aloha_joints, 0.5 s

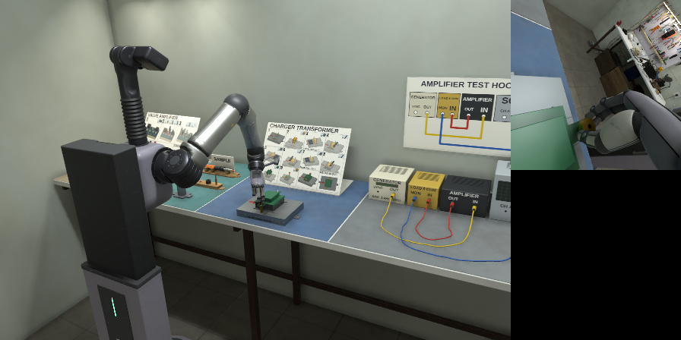R joints 130 15 11 96 -36 -76 173, 410 -231 87, -2 0 -100, -87 -50 2, 17, tips 15 22 105, 21 52 105, 6 52 105, -9 36 47. Torso joints 751. Base. Camera -867 -1020 766, 79 50 -35, 51 -86 -6
[2.268, 0.260, 0.186, 1.682, -0.620, -1.321, 3.014, 0.21, 0.015, 0.022, 0.105, 0.021, 0.052, 0.105, 0.006, 0.052, 0.105, -0.009, 0.036, 0.047, 0.751, 0.000, 0.000, 0.000]

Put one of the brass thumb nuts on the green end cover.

[2.393, 0.055, 0.102, 1.918, -0.828, -1.014, 2.679, 0.37, 0.012, 0.016, 0.104, 0.021, 0.060, 0.105, 0.006, 0.060, 0.105, -0.009, 0.035, 0.050, 0.751, 0.000, 0.000, 0.000]
